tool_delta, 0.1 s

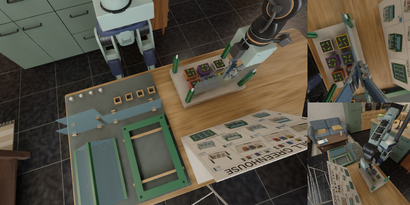R 260 486 303, 0 100 0, 30 0 -95, 2. Base. Camera 673, -4 93 37, 100 4 0

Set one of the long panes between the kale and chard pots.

R500500527500500500498 B500500500
